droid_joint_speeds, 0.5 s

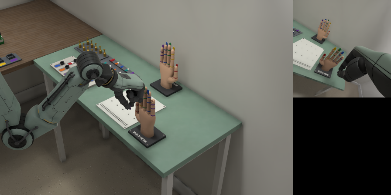R joints 16 7 132 16 -99 -14, 546 -56 218, 9 2 -100, 99 12 9, 0, tips 19 46 148, 22 63 150, 8 54 78, -13 51 69. Torso joints 650. Base. Camera 159 -1067 1066, 32 73 -60, 91 -41 0

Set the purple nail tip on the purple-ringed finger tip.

[-0.12, 0.26, -0.34, -0.07, 0.16, 0.07, 1.00, 0.000, 0.000, 0.000, 0.000, 0.000, 0.000, 0.000, 0.000, 0.000, 0.000, 0.000, 0.000, 0.000, 0.000, 0.000, 0.000]
